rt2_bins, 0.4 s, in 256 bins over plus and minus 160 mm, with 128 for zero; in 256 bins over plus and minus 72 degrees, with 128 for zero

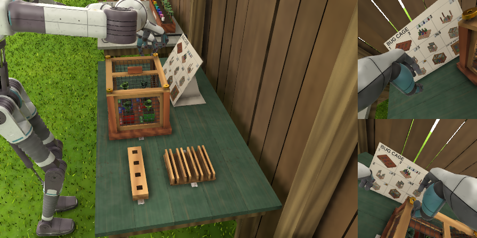R 665 173 293, 3 3 -100, 100 -1 3, 19, tips 24 31 133, 25 86 135, 9 54 93. L 640 374 175, 1 0 -100, -100 0 -1, 34, tips 21 -31 153, 34 -85 155, 9 -85 155. Base. Camera 456 -1369 939, 18 80 -58, 98 -20 3

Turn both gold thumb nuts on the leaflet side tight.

0 128 128 130 128 128 128 214 128 128 128 128 128 128 128 128 128 128 128 128 128 128 128 181 128 128 128 128 128 128 128 128 128 128 128 128
